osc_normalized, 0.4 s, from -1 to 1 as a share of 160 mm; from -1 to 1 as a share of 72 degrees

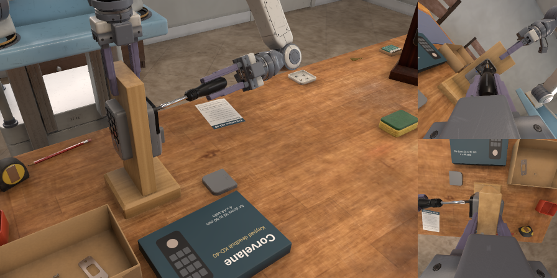R 711 8 284, 1 0 -100, 0 -100 0, 35. L 714 197 226, 12 -99 -1, -53 -7 84, 29. Camera 1365 -194 649, -69 41 -60, 52 86 -1

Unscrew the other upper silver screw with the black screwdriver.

[0.000, 0.000, 0.000, 0.000, 0.000, 0.000, 0.37, -0.001, -0.001, -0.026, -0.095, 0.702, -0.001, 0.53]
